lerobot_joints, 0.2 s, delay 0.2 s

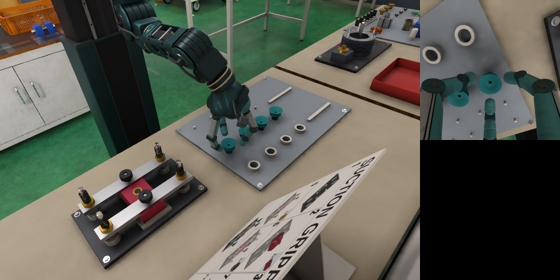R joints 11 4 93 26 -67 138, 460 -27 901, 0 0 -100, -88 -47 0, 50, tips 0 -33 153, 29 17 153, -29 17 153. Torso joints 835. Base. Camera 791 -424 1350, -53 53 -66, 74 67 -6
{"j1.pos": 10.8, "j2.pos": 4.2, "j3.pos": 93.5, "j4.pos": 26.0, "j5.pos": -67.0, "j6.pos": 137.7, "grip.pos": 34, "thumb_x.pos": 0.0, "thumb_y.pos": -33.5, "thumb_z.pos": 152.7, "index_x.pos": 28.7, "index_y.pos": 16.6, "index_z.pos": 152.9, "middle_x.pos": -28.8, "middle_y.pos": 16.6, "middle_z.pos": 152.9, "t1.pos": 835.3, "forward.pos": 0.0, "left.pos": 0.0, "turn_left.pos": 0.0}

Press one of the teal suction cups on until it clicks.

{"j1.pos": 10.8, "j2.pos": 4.2, "j3.pos": 90.5, "j4.pos": 26.7, "j5.pos": -64.3, "j6.pos": 136.2, "grip.pos": 34, "thumb_x.pos": 0.0, "thumb_y.pos": -33.5, "thumb_z.pos": 152.7, "index_x.pos": 28.7, "index_y.pos": 16.8, "index_z.pos": 152.8, "middle_x.pos": -28.8, "middle_y.pos": 16.9, "middle_z.pos": 152.8, "t1.pos": 835.3, "forward.pos": -0.1, "left.pos": 0.0, "turn_left.pos": 0.0}
